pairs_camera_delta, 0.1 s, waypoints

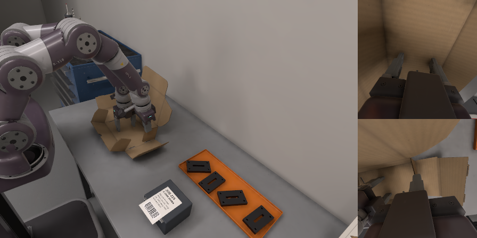R -138 43 926, 5 73 68, 58 53 -61, 0. L -266 36 1043, -9 81 58, -80 29 -52, 70. Base. Camera 683, 9 -80 -59

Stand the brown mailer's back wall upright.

R: position x=-1 y=+6 z=+3 rotation rx=-0.6 ry=-0.4 rz=+0.6 grip=+1 | L: position x=-2 y=+9 z=+7 rotation rx=-0.2 ry=-0.5 rz=-0.3 | base forward=+0 left=+1 turn_left=+0.0
